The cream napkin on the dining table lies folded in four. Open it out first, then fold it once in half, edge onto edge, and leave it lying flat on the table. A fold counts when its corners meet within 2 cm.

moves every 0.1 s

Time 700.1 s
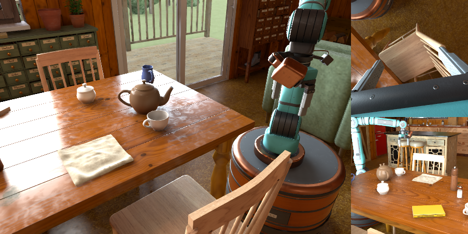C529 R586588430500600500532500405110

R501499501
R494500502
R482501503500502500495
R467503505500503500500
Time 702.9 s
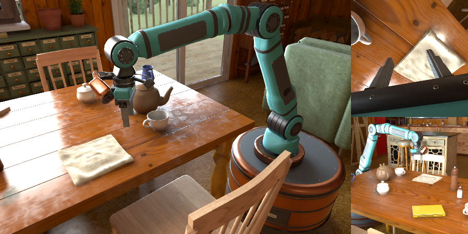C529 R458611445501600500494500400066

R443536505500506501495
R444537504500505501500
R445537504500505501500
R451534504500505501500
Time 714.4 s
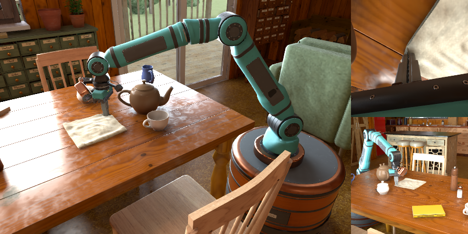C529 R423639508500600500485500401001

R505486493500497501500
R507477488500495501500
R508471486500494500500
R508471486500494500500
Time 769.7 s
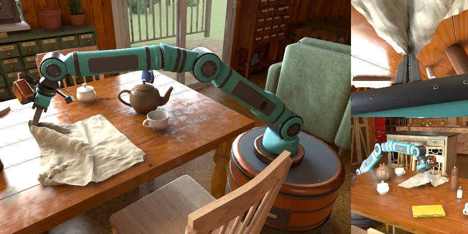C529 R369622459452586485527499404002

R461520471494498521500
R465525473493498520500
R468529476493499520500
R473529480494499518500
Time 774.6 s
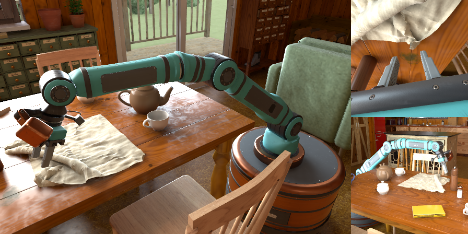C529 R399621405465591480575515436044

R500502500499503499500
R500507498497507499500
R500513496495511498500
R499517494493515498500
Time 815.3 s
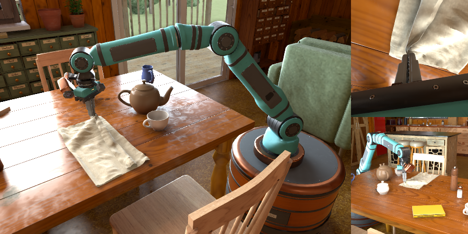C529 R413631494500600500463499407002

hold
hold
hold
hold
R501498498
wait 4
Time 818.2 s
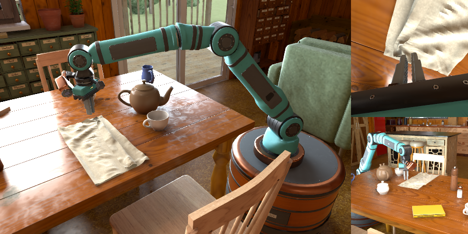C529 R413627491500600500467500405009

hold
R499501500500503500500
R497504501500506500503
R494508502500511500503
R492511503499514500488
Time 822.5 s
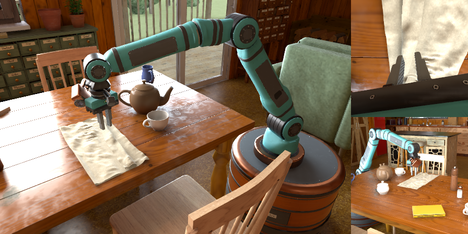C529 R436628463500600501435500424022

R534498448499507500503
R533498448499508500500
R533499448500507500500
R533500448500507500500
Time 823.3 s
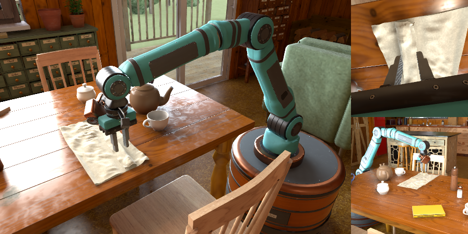C529 R454628431499600501424500435029

R521498467
R514499479500503500500
hold
hold
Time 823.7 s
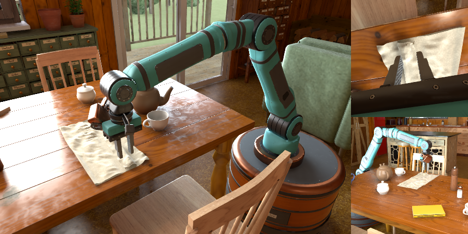C529 R459628423499600501421500438029

R502498500
hold
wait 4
R500499503
hold
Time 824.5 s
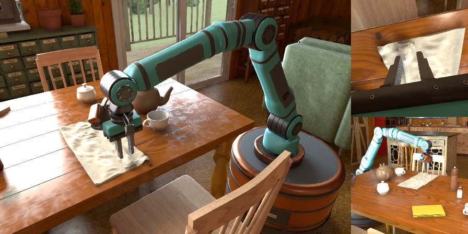C529 R460628423499600501421500438029

hold
R500498501
hold
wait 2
R501499501499496500500
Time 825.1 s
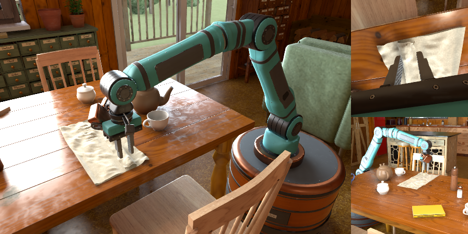C529 R460628423499600500421500438029

R501501500499492500497
R501502499500487500500
R500503497500484499500
R500504496500481499500
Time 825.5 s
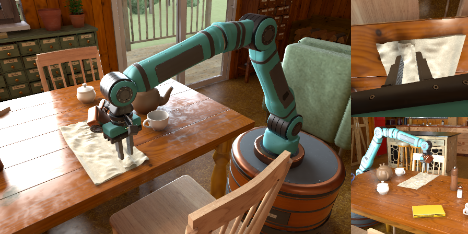C529 R460629422500600500431500428026

R500505497500479500497
R501505497499478500500
R501505497499478500500
R501505497499478500500
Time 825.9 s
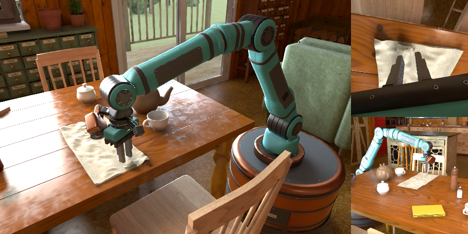C529 R460631421500600500450500413023

R501506497500478500497
R501508497500480500500
R500511498500483500500
R500514498500489500500
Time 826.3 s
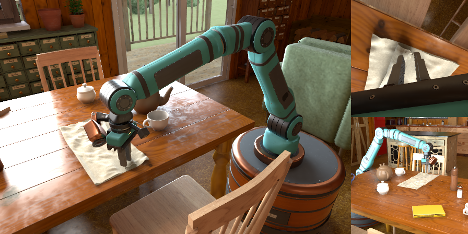C529 R460635419500600500470500405020

R500516499
R501512500
hold
hold
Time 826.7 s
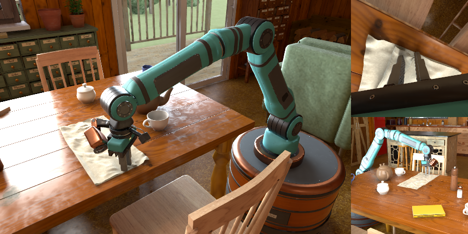C529 R460639419500600500473500404020

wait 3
R500499501
R500500501500500500490
R501500501500500500490
R501501501
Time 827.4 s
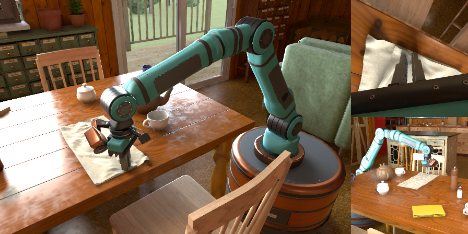C529 R460639419500600500473500404010

R501500501499500500503
R500500501499500500497
hold
hold
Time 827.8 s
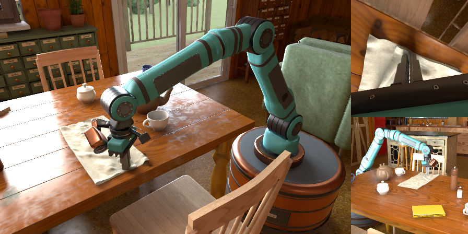C529 R460639419500600500473500404004

R501500501500500500504
R501500501500500500495
hold
hold
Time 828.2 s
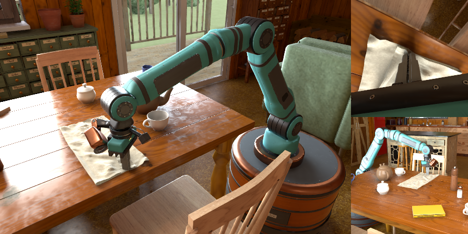C529 R460639419500600500473500404001

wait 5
R501494501500502500500
R502488501500505500500
R503480502500509500500
R504475502500511500500
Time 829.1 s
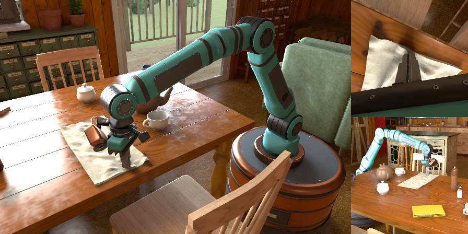C529 R460638419500600500470500405001

R504475502501511500500
R503478502501510500500
R502485502
R501491502500504500500
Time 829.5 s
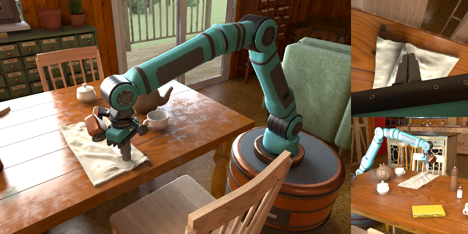C529 R461630419500600500458501409001

R501496501
hold
hold
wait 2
R501493501499505501500
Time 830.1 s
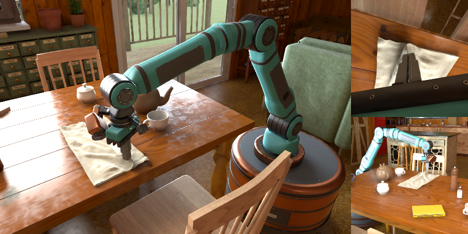C529 R461629419500600500457501410001

R502487501498511502500
R503481501497516503500
R504477501496519503500
R505476501496521504500
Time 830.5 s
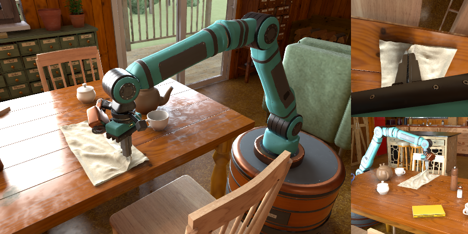C529 R461626419498600499447498415001

R505476501496522504500
R505478501496522504500
R505480502495522503500
R505481502494521503500
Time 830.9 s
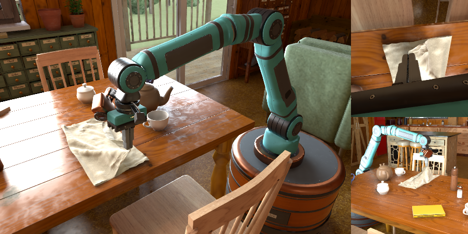C529 R463618419493600495427491433001

R505482502494521504500
R505483502494520504500
R505484501495518503500
R504490501497512502500
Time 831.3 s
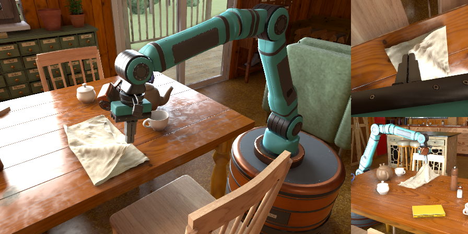C529 R464614420488599491415485449001

R502494501
hold
R501497501499501500500
R501498501
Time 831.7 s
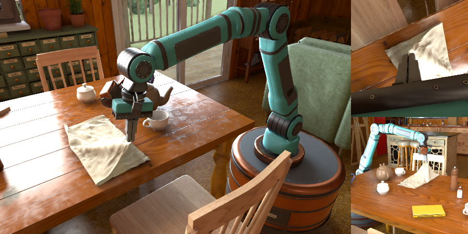C529 R465612420486598490412483456001

hold
hold
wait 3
R503503504498503501500
R506509507496507502500
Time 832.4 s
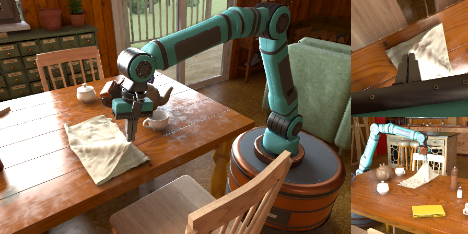C529 R465612420486598489411483457001

R511517512494511504500
R514524515492515505500
R516529517491518505500
R517533518490519504500
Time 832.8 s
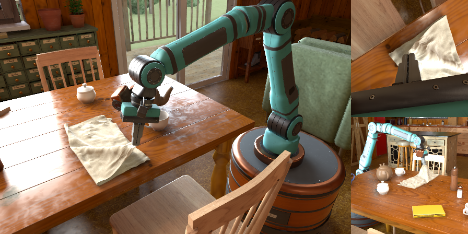C529 R469619423479597484407476472001

R516536517490520503500
R514537515491519502500
R512535511493516501500
R509530508496512500521
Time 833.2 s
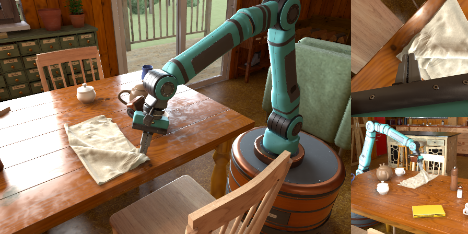C529 R473630428473594480405471492001

R506520505498508499500
hold
hold
hold
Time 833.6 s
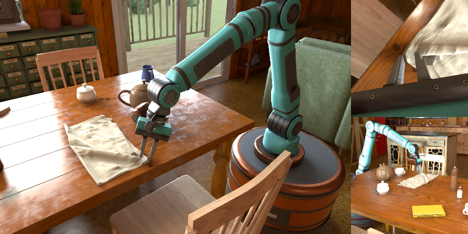C529 R474636429472594480404472501022

hold
R500498501
R499490501
R498482501500500500495
R494477501502500497500
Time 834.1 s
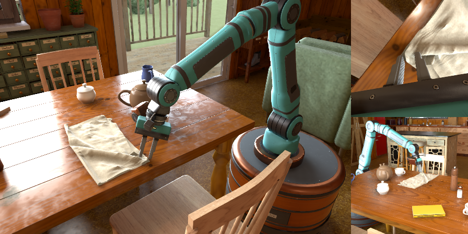C529 R474635429472594480404472501018

R490478501505500493494
R486483501508500489500
R483489501510500487497
R484492502509500487500
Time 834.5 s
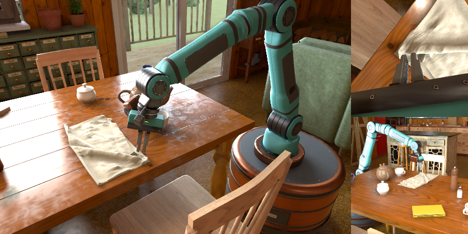C529 R470629429482597487402481500008

R487495502508500489500
R492496502
hold
R499498501
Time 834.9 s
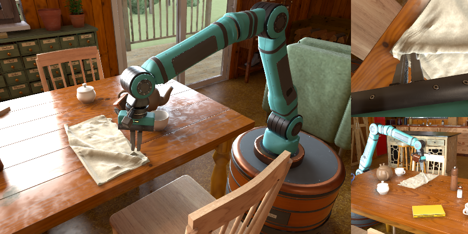C529 R467628429491599494400491499008

hold
hold
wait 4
R500499500
hold
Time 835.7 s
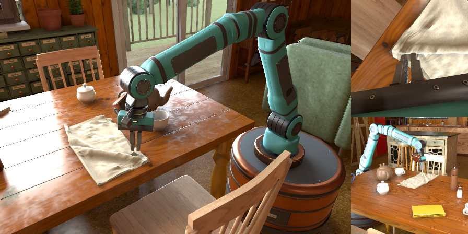C529 R467628429491599494400491499008

hold
hold
R501498501
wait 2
R497497507501496499505
R493496514501492499500
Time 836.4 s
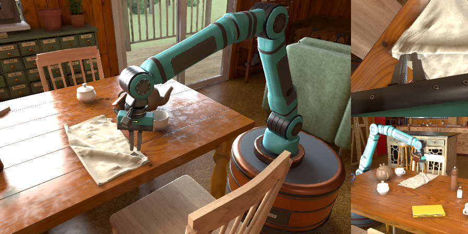C529 R466628430492599494400492497013

R487495523502486499500
R483493529502482498500
R480492534503479498500
R479492536503477498504
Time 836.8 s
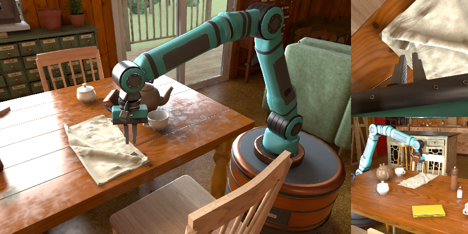C529 R461626439495600495403494477017

R478492538503477498500
R478492538503476498503
R477493539503476498500
R477495539504476497500
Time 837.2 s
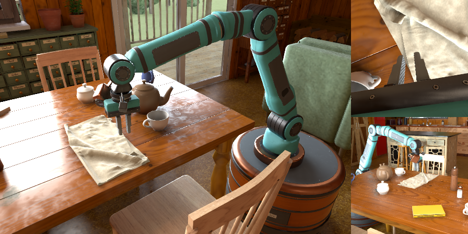C529 R454625451498600498412497452020

R476496541503477498500
R474497542502477499500
R472499545501476500500
R471502546500476500504
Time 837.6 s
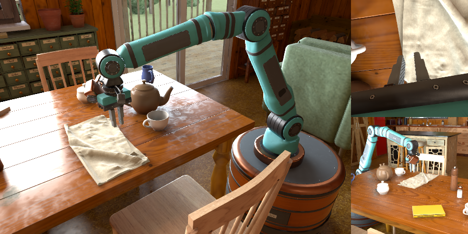C529 R445624464500600500428500431023

R470504546500476500500
R470505547500476500500
R470504546500476500500
R470504547500476501500
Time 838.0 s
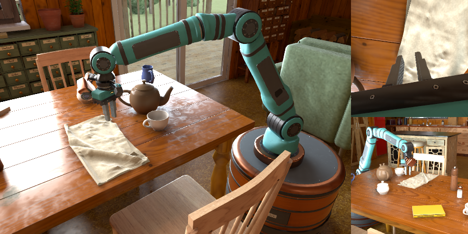C529 R435626479501600500448500414024

R471505546500477501500
R472504544500478501503
R476503538500480500500
R480503530501484500500
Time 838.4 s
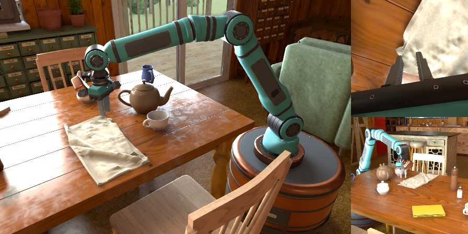C529 R427628493500600500470500405027

R488501519501490500500
R494499510
R499499504500498500500
hold
